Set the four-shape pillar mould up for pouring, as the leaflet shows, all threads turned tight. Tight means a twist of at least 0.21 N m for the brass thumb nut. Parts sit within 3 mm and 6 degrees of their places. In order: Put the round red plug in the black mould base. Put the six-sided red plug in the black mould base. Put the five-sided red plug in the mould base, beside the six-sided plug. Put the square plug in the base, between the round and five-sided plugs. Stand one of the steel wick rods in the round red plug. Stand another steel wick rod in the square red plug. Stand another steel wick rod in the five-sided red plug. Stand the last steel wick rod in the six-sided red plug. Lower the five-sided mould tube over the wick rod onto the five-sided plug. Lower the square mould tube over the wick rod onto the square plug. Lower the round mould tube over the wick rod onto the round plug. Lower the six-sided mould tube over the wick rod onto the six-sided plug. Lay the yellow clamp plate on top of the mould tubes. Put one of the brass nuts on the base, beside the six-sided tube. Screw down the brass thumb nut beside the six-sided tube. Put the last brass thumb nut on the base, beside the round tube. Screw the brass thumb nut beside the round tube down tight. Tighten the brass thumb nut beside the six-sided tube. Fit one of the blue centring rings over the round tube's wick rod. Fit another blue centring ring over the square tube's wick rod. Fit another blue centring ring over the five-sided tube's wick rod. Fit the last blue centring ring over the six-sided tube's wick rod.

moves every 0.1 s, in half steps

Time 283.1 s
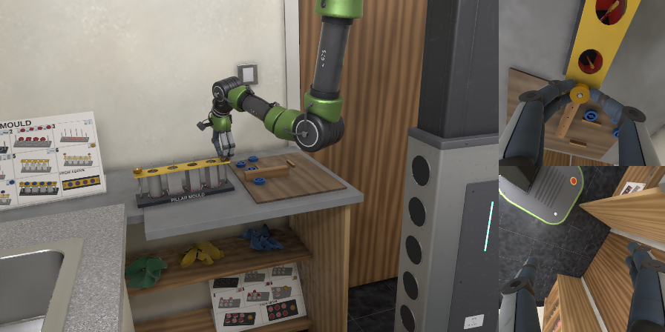C519 R636618526480595523427469561126t500425646i512574647m488574647e696545465 L469600572500600500448500585020t500518645i512482646m488481646e536562496

L502500500500522500500
L502500500500544500500
L502500500500560500500t500483493i500513495m500514495
L502500498500568500500t500481491i500515494m500516494
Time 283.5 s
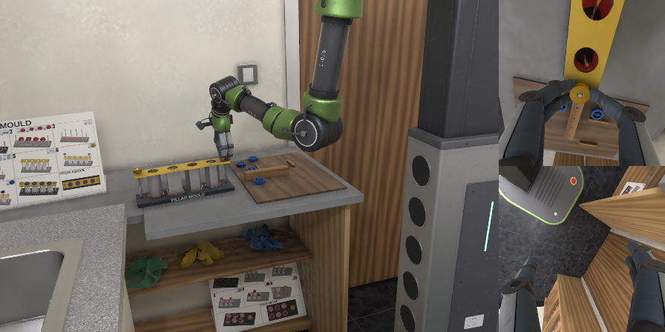C519 R636618526480595523427469561126t500425646i512574647m488574647e696545465 L469600572500600499464501593020t500518645i512482646m488481646e535562497

L502498498502570500500t500478490i500517493m500517493
L502498498502570500500i500517493m500518493
L502498498502570500500t500478490
L502498496500570500500
